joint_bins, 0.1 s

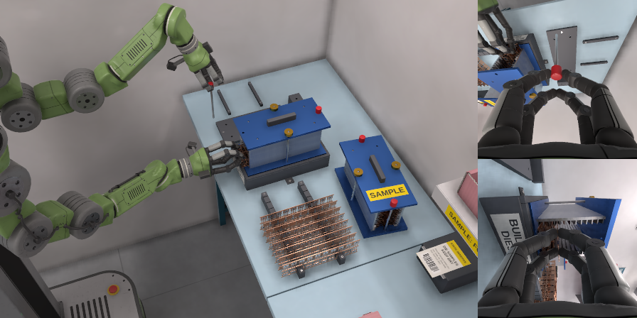R joints -36 0 38 33 53 48 -71, 663 45 93, 100 -1 0, 0 -2 100, 0, tips 19 -6 145, 18 7 146, -18 8 146, -18 -5 146. L joints 4 9 67 49 142 126 35, 654 212 250, 41 -7 -91, 17 99 0, 12, tips 18 12 146, 18 -16 146, -18 -6 146, -18 4 146. Torso joints 780. Base. Camera 354 -950 1278, 20 62 -76, 94 -33 -3

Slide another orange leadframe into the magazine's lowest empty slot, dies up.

128 128 128 128 128 128 128 0 128 127 128 128 130 128 128 128 128 128 127 128 128 128 128 128 128 128 128 0 128 128 128 128 128 128 128 128 128 128 128 128 128 128 128 128
